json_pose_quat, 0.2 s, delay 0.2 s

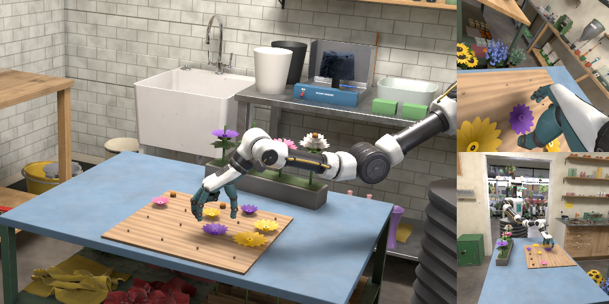R 709 -251 965, 1 0 -100, 100 -9 1, 79, tips 15 -1 124, 23 92 126, 6 94 125, -10 41 65, -21 39 58. Base. Camera 1245 1324 1702, -32 -89 -32, -95 32 6
{"arm": {"position": [0.709, -0.251, 0.965], "rotation": [0.005, 0.738, 0.674, 0.003], "gripper": 0.079, "thumb": [0.015, -0.001, 0.124], "index": [0.023, 0.092, 0.126], "middle": [0.006, 0.094, 0.125], "ring": [-0.010, 0.041, 0.065], "little": [-0.021, 0.039, 0.058]}, "base": [0.000, 0.000, 0.000]}

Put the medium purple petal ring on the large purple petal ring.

{"arm": {"position": [0.710, -0.250, 0.952], "gripper": 0.081, "thumb": [0.015, -0.002, 0.124], "index": [0.023, 0.095, 0.125], "ring": [-0.010, 0.040, 0.066], "little": [-0.021, 0.039, 0.060]}}
